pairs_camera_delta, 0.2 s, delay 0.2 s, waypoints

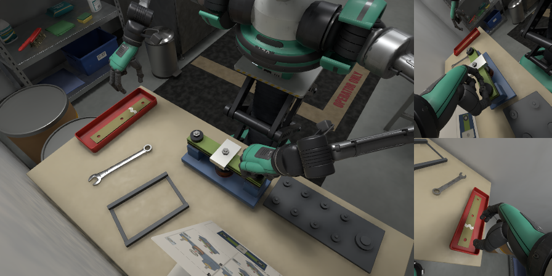R -256 -181 878, 4 60 80, -75 55 -37, 54, tips 15 12 125, 24 81 125, 7 81 125, -10 40 66, -22 39 60. L 126 90 662, 3 61 79, 77 50 -41, 4, tips 22 -33 106, 21 -59 109, 7 -44 63, -10 -42 56, -22 -42 51. Base. Camera 1542, -3 -60 -80

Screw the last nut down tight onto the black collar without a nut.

R: position x=+0 y=+0 z=+0 grip=-1 thumb thumb_x=+0 thumb_y=+1 thumb_z=+0 index index_x=+0 index_y=+0 index_z=+0 middle middle_x=+0 middle_y=+0 middle_z=+0 ring ring_x=+0 ring_y=+0 ring_z=-1 little little_x=+0 little_y=+0 little_z=+0 | L: position x=-1 y=-3 z=+2 rotation rx=+2.3 ry=+32.5 rz=+42.5 grip=-4 thumb thumb_x=-1 thumb_y=-14 thumb_z=-8 index index_x=+0 index_y=+14 index_z=-9 middle middle_x=+0 middle_y=+0 middle_z=+0 ring ring_x=+0 ring_y=-1 ring_z=-1 little little_x=+1 little_y=+1 little_z=+0 | base forward=+0 left=+0 turn_left=+0.0
